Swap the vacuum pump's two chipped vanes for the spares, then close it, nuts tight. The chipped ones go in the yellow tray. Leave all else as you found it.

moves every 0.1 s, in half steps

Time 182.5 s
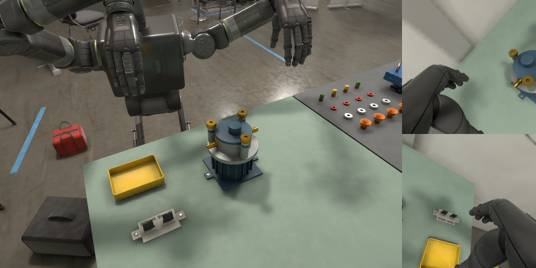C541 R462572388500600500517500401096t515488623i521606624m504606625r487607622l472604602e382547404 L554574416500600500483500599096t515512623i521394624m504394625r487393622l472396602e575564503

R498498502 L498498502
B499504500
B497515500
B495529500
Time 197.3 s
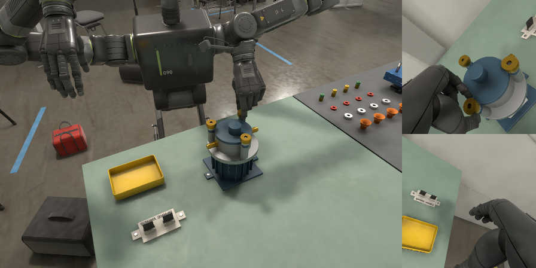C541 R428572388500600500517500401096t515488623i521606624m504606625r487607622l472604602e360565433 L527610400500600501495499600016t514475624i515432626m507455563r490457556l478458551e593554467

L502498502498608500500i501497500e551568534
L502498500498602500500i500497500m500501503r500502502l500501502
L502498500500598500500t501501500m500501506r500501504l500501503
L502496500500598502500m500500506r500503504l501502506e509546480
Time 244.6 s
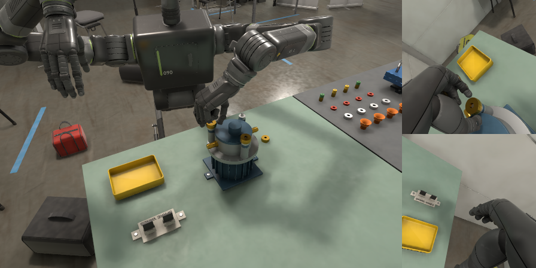C541 R428572388500600500517500401096t515488623i521606624m504606625r487607622l472604602e360565433 L504610390500600500598500518020t515478624i515429625m506457574r490460566l478461559e585572444

hold
hold
L500498502500498500500t500496500i500504500e500488504
L500498502500494500500t500490500i500510500e500478508
L500498502498490500500t500494500i500507500e502480510
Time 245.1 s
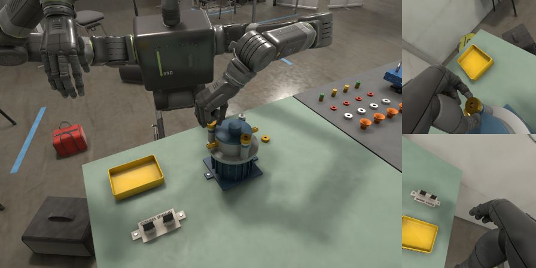C541 R428572388500600500517500401096t515488623i521606624m504606625r487607622l472604602e360565433 L504610390500600500598500520014t515474625i515434626m506457574r490460566l478461559e584570444

L502496502498482500500t500496499i500504499r500500499l501499500
L502498502500454500500t501492497i501507497m500500497r500500497l501499498
L502498502500424500500t502489497i502509497e511450538
L500496504500406500500m500500497r500500497l501500497
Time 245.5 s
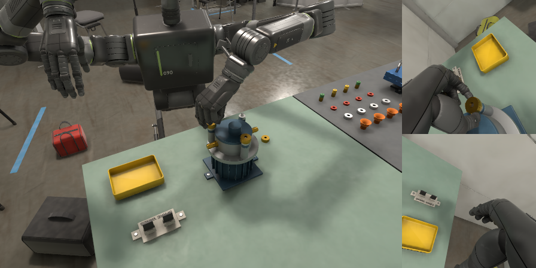C541 R428572388500600500517500401096t515488623i521606624m504606625r487607622l472604602e360565433 L505610390500600500584500554012t514473624i516434625m506457571r490460563l479460557e586564449

L500496504500408500500t502489498i501510498m500500497r500500497e485426533
L500496504500408500500m500500497l500500498
L498498502498406500500m500500497r500500497l500500498e460436508
L498498502498412500500i501511497m500500497l500500498e467474485
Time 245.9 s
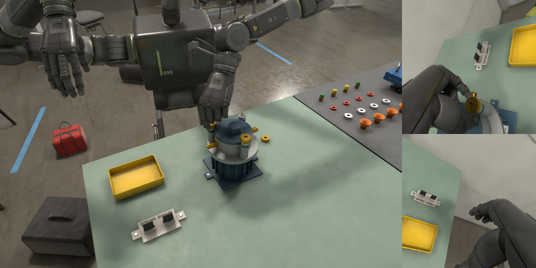C541 R428572388500600500517500401096t515488623i521606624m504606625r487607622l472604602e360565433 L505610390500600500536500593012t514473624i516434625m506457567r490460560l479460554e581550454

L500498502500444500500e483506475
L500498502500474500500t504489497i501510497m500500497r500499498l500499498
hold
hold
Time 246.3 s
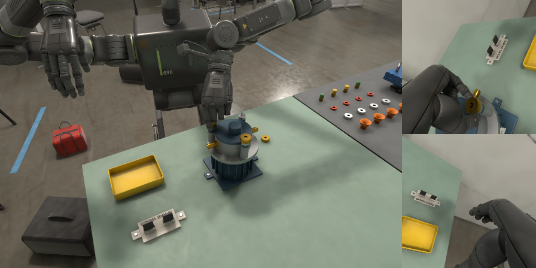C541 R428572388500600500517500401096t515488623i521606624m504606625r487607622l472604602e360565433 L505610390500600500519500598012t514473624i515435625m506457564r490459558l479460552e579550452

L500496502500502500500t503489498m500499499r500499499l500499499
L500496502500508500500t501495499i500505499
L500496502500520500500t500501500i500501500m500500501r500500501l500500501
L500498502500548500500t500501500i500499500m500501501r500501501l500501501
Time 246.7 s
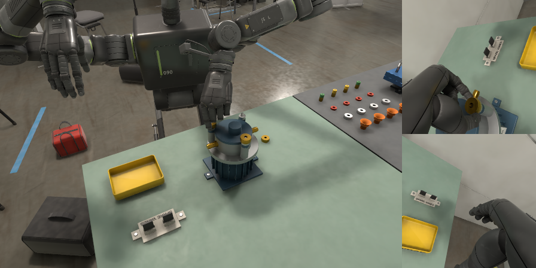C541 R428572388500600500517500401096t515488623i521606624m504606625r487607622l472604602e360565433 L505610390500600500525500597014t514474624i515434625m506456564r490459557l478459552e580551452

L500498502500576500500t500501500i500499500e540554502
L502498502500592500500t500502500i501498500
L504498500500596500500t500503500i501497500e527574481
L502498500500598500500i500497500
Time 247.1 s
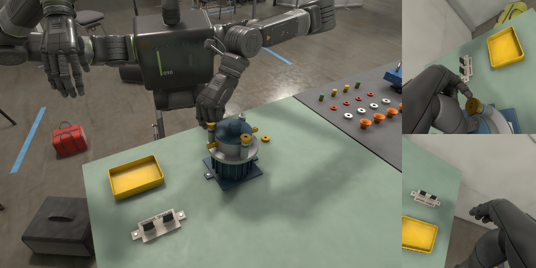C541 R428572388500600500517500401096t515488623i521606624m504606625r487607622l472604602e360565433 L504610390501600500573499568017t514476624i516431625m506457564r490459558l478460553e586562451

L502500502500600500500m500500505r500500502l501501502
L500498502500590502500m500500506l501502503
L500498502500556502500i500499500m500500506r500499504l501501505
Lm500500505r500500504
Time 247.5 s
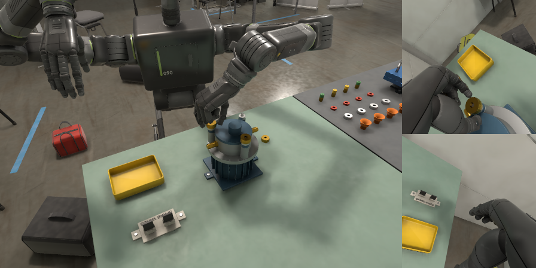C541 R428572388500600500517500401096t515488623i521606624m504606625r487607622l472604602e360565433 L504610390500600500598500518020t514478624i515429626m506457571r490459562l479461557e585572444

Lm500500502l500499503
Lm500500502r500500502l500500502
Lt501498500i500502500m500499502r500500503
L500498502500498500500t501492500i500508500e498490502
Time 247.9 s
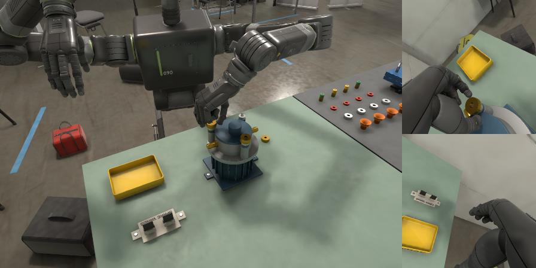C541 R428572388500600500517500401096t515488623i521606624m504606625r487607622l472604602e360565433 L505610390500600500598500518019t515477624i515430626m507457574r490459565l479461559e584572444

L500498502500494500500t500491500i500510500e500482506
L500496504500490500500t500495499i500505499m500500499r500500499
L500498504500486500500t501491497i501506497m500500497r500500497l500499498
L500498502500462500500t502489497i502509497l501500497
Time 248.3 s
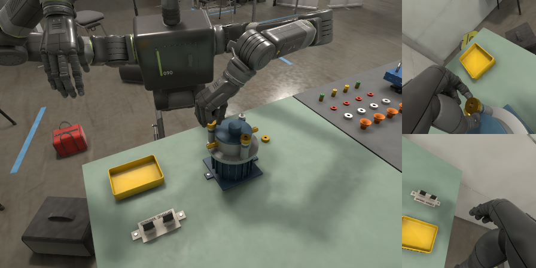C541 R428572388500600500517500401096t515488623i521606624m504606625r487607622l472604602e360565433 L504610390500600500597500526013t514473624i515435625m507456572r491459564l479461558e585569445

L500498502498430500500m500500497r500500497l501499497
L500496504498410500500t502488497i501509498m500500497r499500497l501499497e504436542
L500496504498406500500m500500497
L500496502500406500500m500500497r500500497l500500498
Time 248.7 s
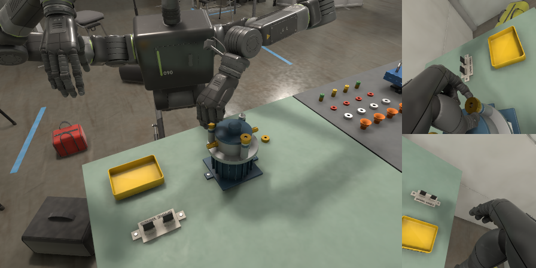C541 R428572388500600500517500401096t515488623i521606624m504606625r487607622l472604602e360565433 L505610390500600500566500575012t514472624i516434625m507456569r490459561l479460555e585558452

L500496502500406500500t504489498m500500497l500500498e455424514
L498498502500410500500m500500497r500499497l500500498e464470487
L500496502498436500500e481504475
Li501510497m500500497r500499498l500499498
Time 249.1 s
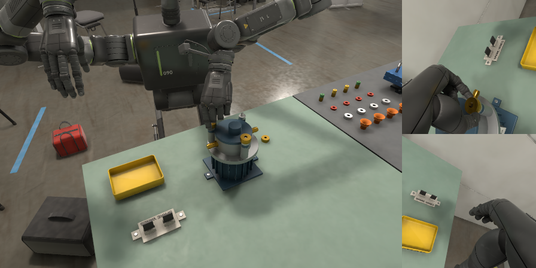C541 R428572388500600500517500401096t515488623i521606624m504606625r487607622l472604602e360565433 L505610390500600500521500598012t514472624i515434625m507456565r490459558l479460552e579550452

L500496502500492500500
hold
Lt503489497m500499499r499499499l500499499
L500498502500504500500t502494499i501505499r500499499
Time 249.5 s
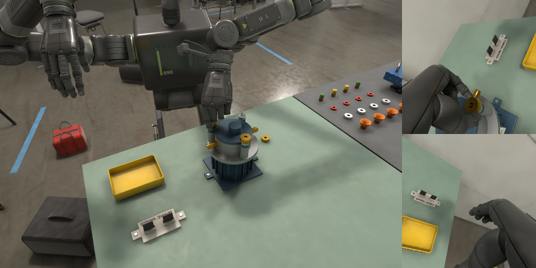C541 R428572388500600500517500401096t515488623i521606624m504606625r487607622l472604602e360565433 L505610390500600500519500598013t514473624i515434625m507455563r490458556l478458551e579550452

L500498502500512500500t500499500i500501500m500500501r500500501l500500501
L500498502500530500500t500501500i500499500m500501501r500501501l500501501
L500498502500560500500t500501500i500499500e532542501
L502498502500584500500t500502500i500498500
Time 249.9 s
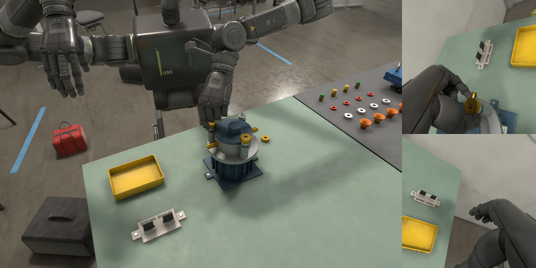C541 R428572388500600500517500401096t515488623i521606624m504606625r487607622l472604602e360565433 L504610390500600500546499589016t515475625i515432625m507456564r490459557l478459552e582554452

L502498500500594500500t500502500i500498500e535572487
L502498500500594502500t500503500i500498500
L502500502500598502500m500500503r500500502l501500501
L502498502500602502500i500499500m500501505r500501504
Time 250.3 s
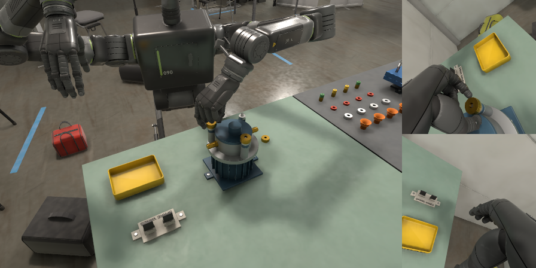C541 R428572388500600500517500401096t515488623i521606624m504606625r487607622l472604602e360565433 L504610390500600500590500543019t514477625i515430625m507456566r490459558l478459552e587567448

L500498502498578502500i500499500m500500506l501502505
L500498502498540500500i500499500m499500506
Lm499500505r500500502l500501503
Lm500500502r500500502l500500503
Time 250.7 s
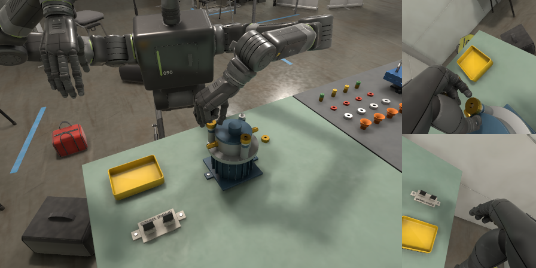C541 R428572388500600500517500401096t515488623i521606624m504606625r487607622l472604602e360565433 L504610390500600500598500517020t514478625i515429625m506457572r490460562l479461557e585572444

Lm500500502r500500502l500500502
L500498500500498500500t501495500i500504500r500500504l500500502
L500498500500496500500t501489500i500509500r500500503e500488504
L500498502500492500500t501497500i500503500e500484506
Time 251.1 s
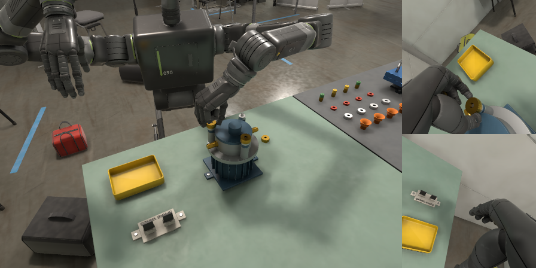C541 R428572388500600500517500401096t515488623i521606624m504606625r487607622l472604602e360565433 L504610390500600500598500519014t515474625i515433626m506457574r490460566l478461559e584571444

L500498502500490500500t501495499i501504499m500499499r500500499l501500499e502486508
L500498502500478500500t501491497i501507498m500500497r500500497l501500497
L500498502500448500500t501489497i501509498
L502496504500420500500t501486497i501510498m500500497r500500497l501500497
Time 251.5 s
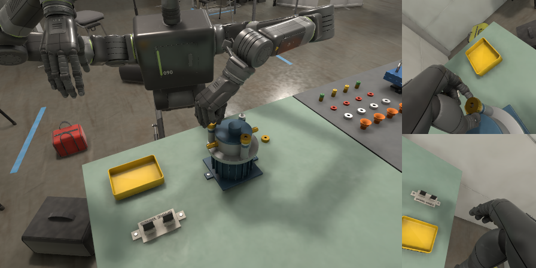C541 R428572388500600500517500401096t515488623i521606624m504606625r487607622l472604602e360565433 L505610390501600500593499536013t514473624i516435625m506457571r490460563l479461557e586566447

L500496504498408500500t502487497m500500497r500500497e498432540
L500496502498406500500i501510497m500500497r500500497l501499498
L498498502500406502500m500500497r500500497l500500498
L498498502500406500500m500500497l500500498e456436506
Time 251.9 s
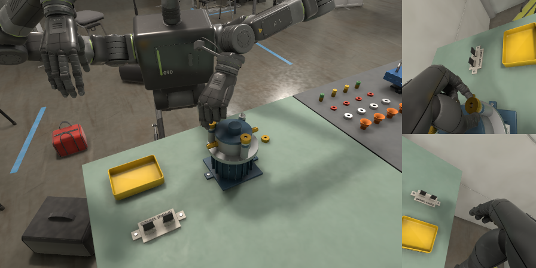C541 R428572388500600500517500401096t515488623i521606624m504606625r487607622l472604602e360565433 L505610390500600500554500584012t513472624i516434625m506457568r490460560l479460554e583552454

L498498502500418500500t504488497m500500497r500499497l500500498e469486479
L498496502498450500500
L500496500m500499498l500499499
Lm500499498r499499499
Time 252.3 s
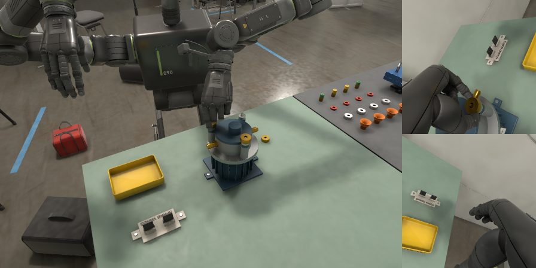C541 R428572388500600500517500401096t515488623i521606624m504606625r487607622l472604602e360565433 L505610390500600499520501598013t514473624i516435625m506456564r490459557l479460552e579550452

hold
Lt503489498i501508498m500499499
L498496502500506500500t501496499i500503499m500500501
L498496502500514500500t500501500i500499500r501500500e510514498
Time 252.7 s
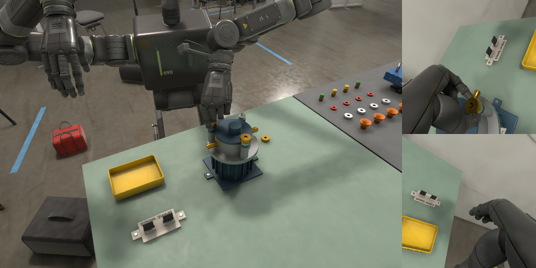C541 R428572388500600500517500401096t515488623i521606624m504606625r487607622l472604602e360565433 L505610390500600499522501597014t514474625i515434625m506455564r490459557l479460552e579550452

L500498502502542500500i500499500
L502498502502570500500t500501500i500498500
L502498502500590500500t500502500i500498500e540566496
L502498502498594500500t500503500i500497500
